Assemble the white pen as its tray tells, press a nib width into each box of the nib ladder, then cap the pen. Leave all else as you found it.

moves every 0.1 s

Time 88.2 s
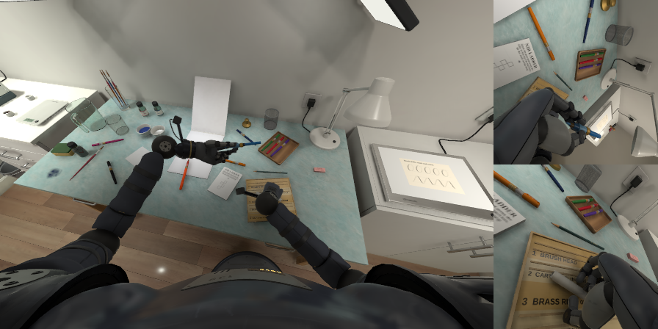C556 R521673323500600500539500592013t518527606i517567607m506543574r490540566l478539559e568631242 L487611346598483502484407466005t515467624i524447626m506446625r490460561l480464557e402616265 E500555

hold
hold
Ri500495500
Rt500501500
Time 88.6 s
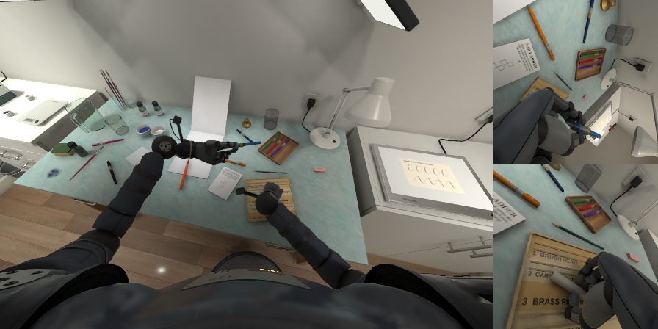C556 R521673323500600500539500592005t518532606i518560608m506543574r490540566l478539559e568631242 L487611346598483502484407466005t515467624i524447626m506446625r490460561l480464557e402616265 E500555

Rt500502500i500495500
Rt500503500i500501500
Rt500500499i500499499
Rt501502498i501496498m500500498r500501498l501501498
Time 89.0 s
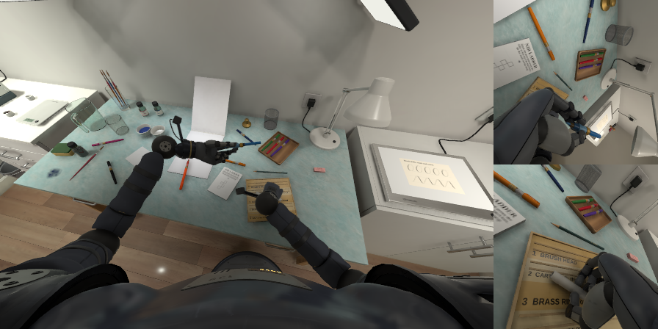C556 R521673323500600500539500592004t518533606i518560608m506544574r490540566l478539559e568631242 L487611346598483502484407466005t515467624i524447626m506446625r490460561l480464557e402616265 E500555

Rt500504497i501493497m500500497r500500497l501501497
Ri501495498m500500497
Rt500506498i501494498m500500497r500500497l501500498
Rm500500497r500500497l501500498
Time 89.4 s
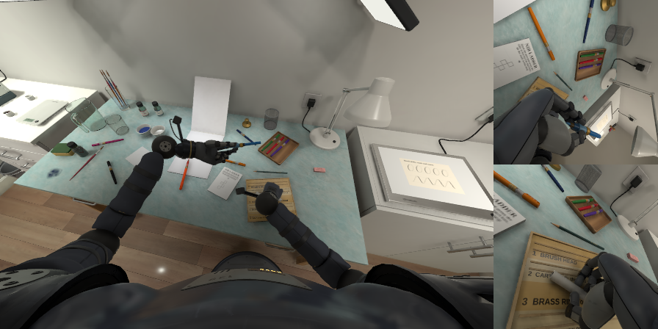C556 R521673323500600500539500592003t518533606i518559608m506544570r490540562l479539556e568631242 L487611346598483502484407466005t515467624i524447626m506446625r490460561l480464557e402616265 E500555

Ri501493497m500500497l500500498
Rm500500497r500500497l500500498
hold
Ri501494497m500500497r500501497l500501498
hold
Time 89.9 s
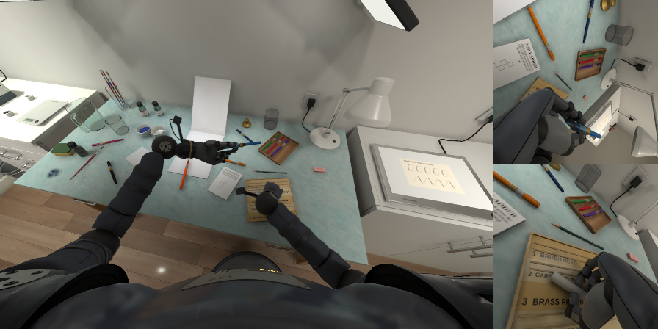C556 R521673323500600500539500592003t518533606i518558608m507544566r491540558l479540553e568631242 L487611346598483502484407466005t515467624i524447626m506446625r490460561l480464557e402616265 E500555

hold
Rm500501498r499501499l500501499
hold
R500501500
Rr500501499l500501499
